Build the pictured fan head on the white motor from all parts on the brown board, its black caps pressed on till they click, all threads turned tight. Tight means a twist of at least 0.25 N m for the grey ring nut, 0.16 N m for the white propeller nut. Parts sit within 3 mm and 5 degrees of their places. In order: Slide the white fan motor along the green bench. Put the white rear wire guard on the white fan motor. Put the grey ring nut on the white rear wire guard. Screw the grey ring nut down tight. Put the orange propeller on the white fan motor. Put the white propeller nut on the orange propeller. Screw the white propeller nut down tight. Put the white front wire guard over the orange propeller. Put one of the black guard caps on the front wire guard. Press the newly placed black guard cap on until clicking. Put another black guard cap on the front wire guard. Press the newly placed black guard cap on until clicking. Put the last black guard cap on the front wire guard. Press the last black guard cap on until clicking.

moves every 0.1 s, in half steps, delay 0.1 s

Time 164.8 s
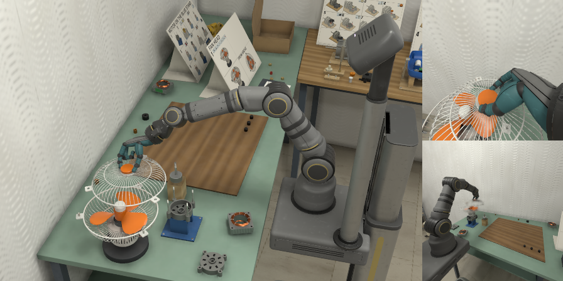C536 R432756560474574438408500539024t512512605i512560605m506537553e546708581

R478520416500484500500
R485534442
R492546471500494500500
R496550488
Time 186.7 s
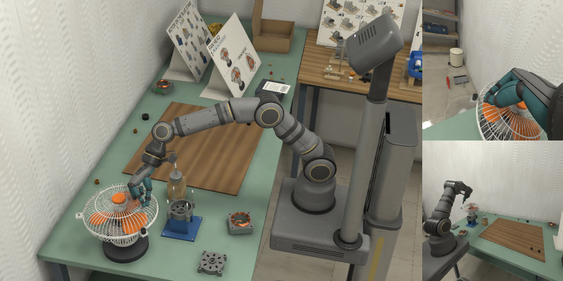C536 R451764539516590459407499463001t513528605i514547606m506537558e544710579

R539500658496542499500t500491500m500500504
R539500656496542499500i500506499m500499503
R539498656496542499500t500498500
R539500656496542499500
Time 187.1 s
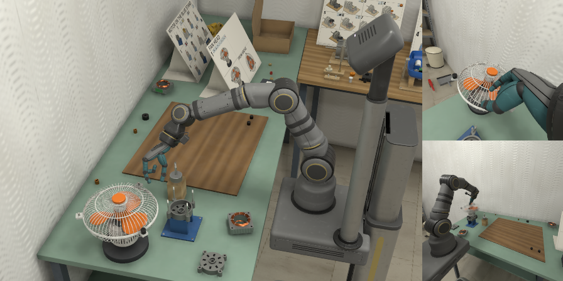C536 R457764566505588453401499488016t513520605i513559606m506537562e555703584

R539500656496542499500
R543502655496542499500
R547504653496542499500
R553508652496542499500
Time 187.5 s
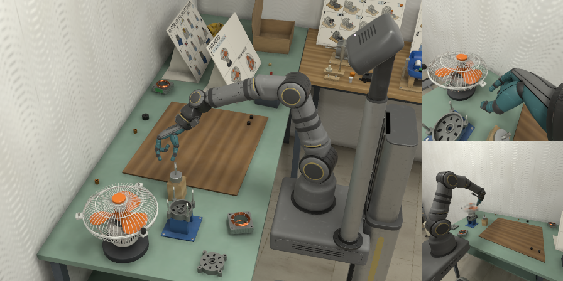C536 R464765593493587451401499514016t513519605i513559605m506537562e562700587

R556510649496542501500
R560514647496542501500
R566518644496542501500
R569520641496542501500
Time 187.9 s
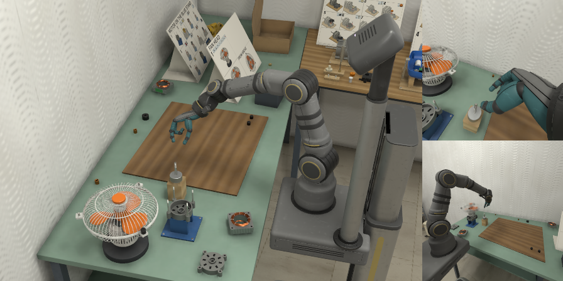C536 R474767619480585452408500538016t513519605i513559605m506537562e566700590

R575522639496544503500
R578526634496544503500
R584528631496542503500
R588532629496542503500
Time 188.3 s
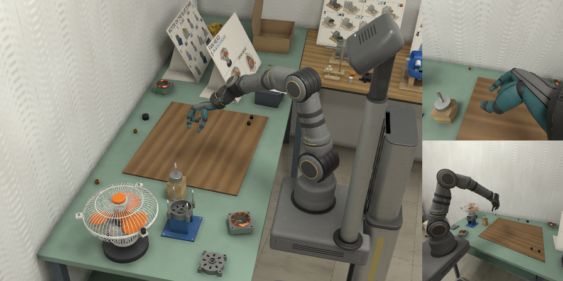C536 R487771643466584457421500561016t513519605i513559605m506537562e568700593

R591534624496542503500
R595538622498542502500
R598538617498542502500
R602540614498542502500
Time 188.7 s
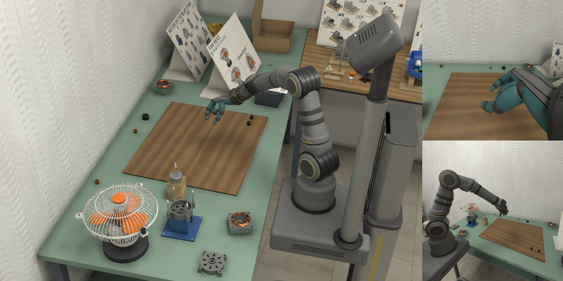C536 R503777665455582465438500579016t513519605i513559605m506537562e569702599

R603542610499540504500
R605544608499540504500
R607544608499540504500
R607544608499540504500
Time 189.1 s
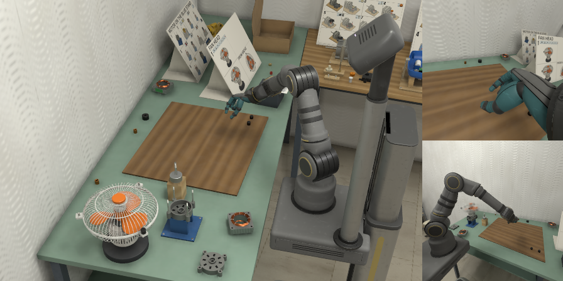C536 R521784684446581476459500591016t513519605i513559605m506537562e570706608

R605544608499542504500
R605546606501542504500
R600548603501540504500
R595554597500538502500
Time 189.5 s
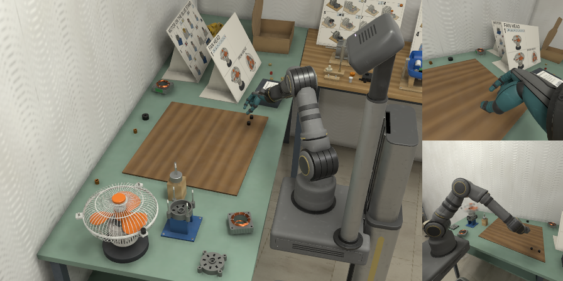C536 R539792703439579489482500598017t513519605i513559605m506537562e572713619

R578566579500530502500
R557578558500522502500
R531580534500514502500
R512572514
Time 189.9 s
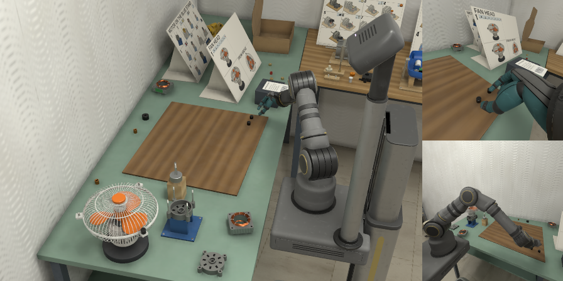C536 R550805715437578498497500600017t513519605i513559605m506537562e575723628

R501548504
hold
hold
hold
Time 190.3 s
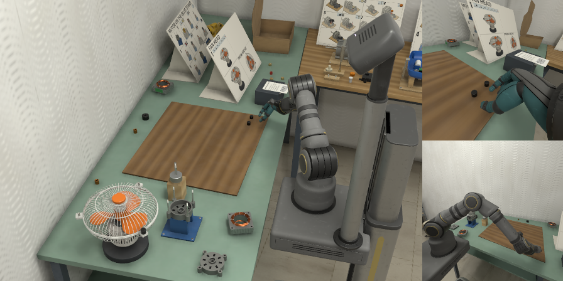C536 R551811716437578499499500600017t513519605i513559605m506537562e575726631

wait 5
R498500498
hold
hold
hold
R481508507
R462518516
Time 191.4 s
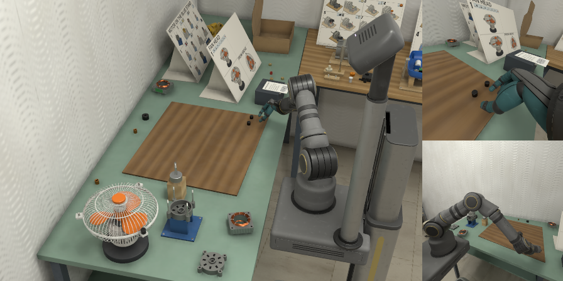C536 R550811716437578499499500600017t513519605i513559605m506537562e575726631

R449528522
R449532522t500504500i499497500
R456534515t500506500i499495500
R465532507t500506500i500495500
